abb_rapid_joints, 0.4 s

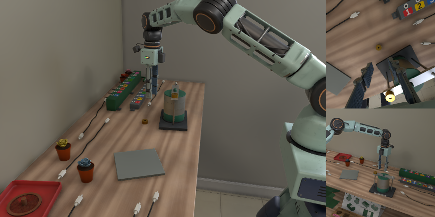R joints 2 57 -50 64 42 76 137, 593 -271 1003, -1 1 -100, -8 -100 -1, 46. Torso joints 395. Base. Camera 267 733 1391, 24 -88 -40, -96 -28 3
MoveAbsJ [1.9,57.5,-50.0,63.7,41.8,76.5,137.3], vmax, fine, tool0;
g_MoveTo 46.0;
Set_torso [394.8];
Set_base [0.0,0.0,0.0];

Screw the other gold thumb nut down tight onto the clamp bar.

MoveAbsJ [5.1,64.6,-44.1,59.2,41.9,70.5,124.0], vmax, fine, tool0;
Set_base [0.0,-0.1,0.0];
